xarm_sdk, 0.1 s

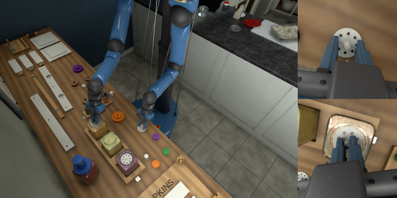R 646 162 1017, 31 14 -94, 42 -91 0, 11. L 423 303 885, 34 7 -94, 19 -98 -1, 32. Base. Camera 804 764 1913, -43 -45 -78, -74 67 1
right.set_servo_cartesian([646.3, 162.4, 1016.6, 179.9, -20.2, 24.9])
right.set_gripper_position(97)
left.set_servo_cartesian([423.3, 302.6, 885.5, -179.6, -20.1, 10.7])
left.set_gripper_position(288)
base.move(0.0, 0.0, 0.0)

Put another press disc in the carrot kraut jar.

right.set_servo_cartesian([645.8, 161.8, 1016.2, 180.0, -20.1, 24.9])
right.set_gripper_position(196)
left.set_servo_cartesian([423.5, 302.7, 885.1, -179.6, -20.1, 10.7])
left.set_gripper_position(80)
base.move(0.1, -0.1, 0.0)
